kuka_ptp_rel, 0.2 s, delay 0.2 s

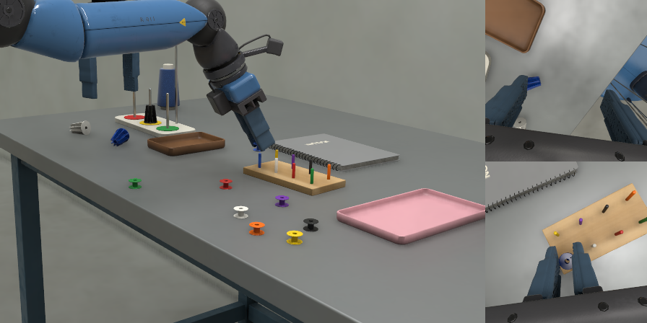R joints -8 26 67 -7 -65 -164, 691 -154 62, 48 -5 -87, -10 -99 0, 19. L joints -18 18 95 0 -113 133, 514 78 126, 1 0 -100, -90 -43 -1, 94. Torso joints 777. Camera 87 -1111 323, 49 83 -26, 86 -51 2

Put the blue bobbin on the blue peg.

R: PTP_REL {A1 0.04, A2 -0.03, A3 -0.66, A4 -0.03, A5 0.69, A6 0.06}
R: GRIP(0.4)
